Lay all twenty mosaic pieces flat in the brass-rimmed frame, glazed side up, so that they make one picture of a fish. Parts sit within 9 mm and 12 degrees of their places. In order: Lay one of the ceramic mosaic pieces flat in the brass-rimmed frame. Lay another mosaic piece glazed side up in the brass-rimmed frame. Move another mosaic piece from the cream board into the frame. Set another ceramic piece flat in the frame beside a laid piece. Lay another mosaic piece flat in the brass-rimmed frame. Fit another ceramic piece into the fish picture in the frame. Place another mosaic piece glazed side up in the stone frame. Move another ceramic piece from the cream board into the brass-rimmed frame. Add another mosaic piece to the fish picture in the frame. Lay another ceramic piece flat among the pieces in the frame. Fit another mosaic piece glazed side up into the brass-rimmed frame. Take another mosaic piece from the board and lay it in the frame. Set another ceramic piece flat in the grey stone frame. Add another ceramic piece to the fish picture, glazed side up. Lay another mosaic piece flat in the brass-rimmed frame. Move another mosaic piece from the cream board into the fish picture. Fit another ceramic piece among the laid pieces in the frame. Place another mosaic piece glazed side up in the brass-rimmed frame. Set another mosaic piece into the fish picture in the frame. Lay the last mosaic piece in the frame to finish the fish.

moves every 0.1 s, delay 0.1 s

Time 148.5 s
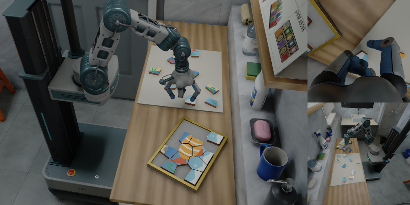C545 R535744508509600497527500596000t500522627i544500657m500482594r457500658e469640499

R501500568501497502500e513505525
R502500568501497502500
R500500567501498502500
R501500569501498502500
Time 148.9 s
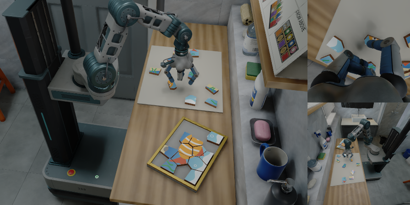C545 R536744536507600498524500597000t500522627i544500657m500482594r457500658e474641511

R501500568501498502500
R501500567501498502500
R501500568501497502500
R501501568501497502500
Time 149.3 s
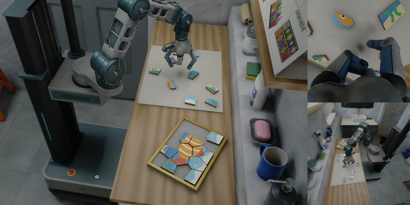C545 R536744565504600499521501598000t500522627i544500657m500482594r457500658e483644525

R501502567
R501504563501498501500
R500505557501498501500e514516538
R500506546501498501500e511515531
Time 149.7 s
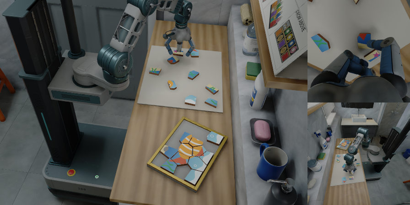C545 R537745592501600499517501598000t500522627i544500657m500482594r457500658e490649543

R500505535e508513524
R501504522
R500503512
R500501505
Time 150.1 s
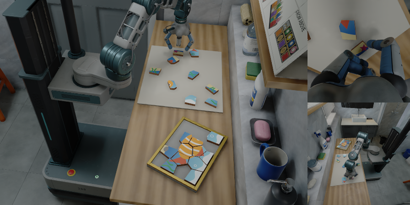C545 R537747606500600500516500599000t500522627i544500657m500482594r457500658e494655554

R500500502
hold
R500500500500500501500
hold
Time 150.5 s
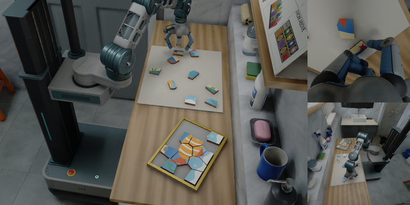C545 R537747607500600500516500599000t500522627i544500657m500482594r457500658e494655555

hold
hold
R500507499
R500515499
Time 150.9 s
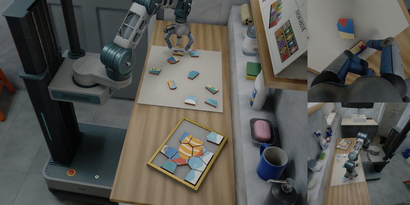C545 R537748607500600500516500599000t500522627i544500657m500482594r457500658e495655555

R500518500
R500515500
R500509500
hold
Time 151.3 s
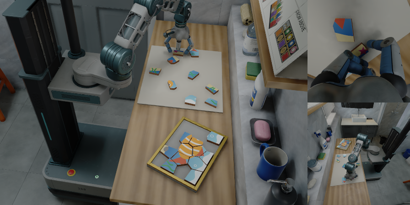C545 R537754606500600500516500599000t500522627i544500657m500482594r457500658e496657556

hold
Ri493500501r508500500
hold
Ri492500500r508500500
